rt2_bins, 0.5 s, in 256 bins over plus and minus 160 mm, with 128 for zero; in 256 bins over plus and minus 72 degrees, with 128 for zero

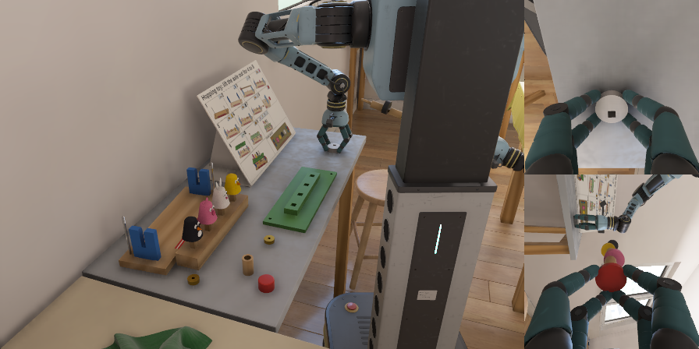R 239 -182 90, 51 83 24, -17 -17 97, 28, tips 19 -23 130, 19 21 130, -19 5 130, -19 -4 131. L 347 185 16, 0 0 -100, 35 94 0, 28, tips 19 22 131, 19 -22 131, -19 -22 131, -19 22 131. Base. Camera -1001 363 631, 88 4 -47, 3 -100 -3

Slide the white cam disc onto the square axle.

0 128 128 128 128 128 128 226 128 128 128 128 128 128 128 128 128 128 128 128 129 127 148 128 129 127 236 128 121 126 128 139 124 128 139 124 128 118 124 128 128 128
